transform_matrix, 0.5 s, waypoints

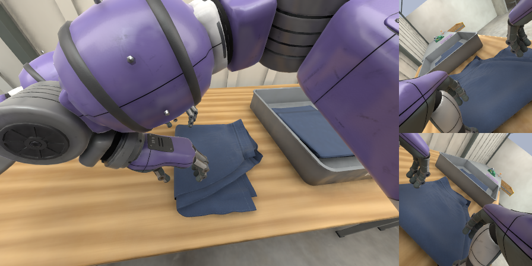R 374 6 877, 0 -9 -100, 16 -98 8, 52, tips 15 13 124, 21 80 125, 4 80 126, -12 81 121. L 554 1 877, 0 -8 -100, 13 99 -8, 52, tips 15 -13 124, 21 -80 126, 4 -81 125, -13 -81 122. Base. Head -9 43. Camera 210 -12 1150, 72 -11 -68, -15 -99 0
right matrix: 0.987 0.160 -0.004 0.374 0.159 -0.984 -0.086 0.006 -0.017 0.084 -0.996 0.877; gripper: 0.052; thumb: 0.015 0.013 0.124; index: 0.021 0.080 0.125; middle: 0.004 0.080 0.126; ring: -0.012 0.081 0.121
left matrix: -0.991 0.133 -0.004 0.554 0.133 0.988 -0.080 0.001 -0.006 -0.080 -0.997 0.877; gripper: 0.052; thumb: 0.015 -0.013 0.124; index: 0.021 -0.080 0.126; middle: 0.004 -0.081 0.125; ring: -0.013 -0.081 0.122
base: 0.000 0.000 0.000
head: -0.151 0.752

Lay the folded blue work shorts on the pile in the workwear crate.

right matrix: 0.987 0.161 -0.002 0.375 0.161 -0.984 -0.076 0.014 -0.015 0.074 -0.997 0.823; middle: 0.004 0.081 0.126
left matrix: -0.991 0.133 -0.004 0.554 0.133 0.988 -0.080 0.010 -0.006 -0.080 -0.997 0.822; index: 0.021 -0.080 0.125; middle: 0.004 -0.080 0.125
head: -0.154 0.752
